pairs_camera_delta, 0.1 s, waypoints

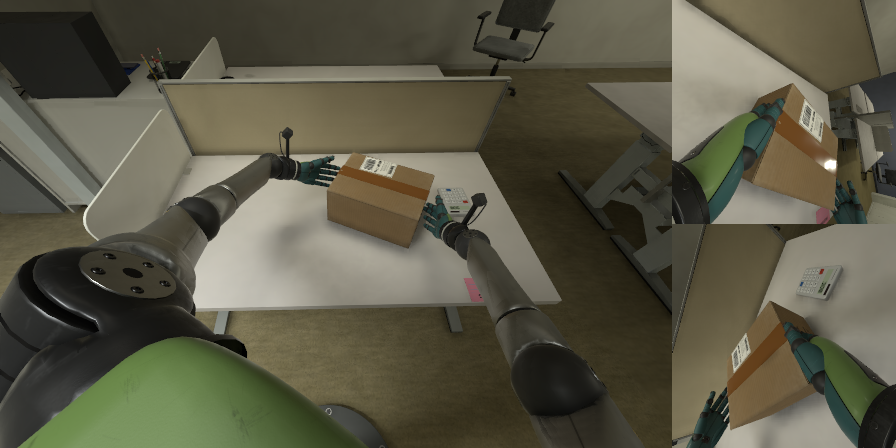R 225 -50 813, -77 -37 51, 59 -12 80, 22, tips 56 104 74, 22 137 104, 5 144 112, -20 142 101, -40 122 87. L 12 -155 890, 96 29 -4, -13 28 -95, 22, tips 56 -104 75, 25 -139 101, 5 -142 113, -17 -141 102, -40 -122 85. Camera 766, 0 -63 -77

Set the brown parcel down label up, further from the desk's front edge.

R: position x=+6 y=+7 z=-9 rotation rx=+0.7 ry=-2.3 rz=-0.1 grip=-5 thumb thumb_x=+0 thumb_y=+0 thumb_z=+1 index index_x=+2 index_y=+4 index_z=-5 middle middle_x=+1 middle_y=-10 middle_z=+8 ring ring_x=+2 ring_y=+2 ring_z=-2 little little_x=-1 little_y=+1 little_z=-3 | L: position x=-10 y=-6 z=-6 rotation rx=-0.3 ry=+2.0 rz=+0.3 grip=-6 thumb thumb_x=+1 thumb_y=+0 thumb_z=+0 index index_x=+0 index_y=-2 index_z=-2 middle middle_x=+3 middle_y=+14 middle_z=+9 ring ring_x=+0 ring_y=-3 ring_z=-3 little little_x=+0 little_y=-1 little_z=+0
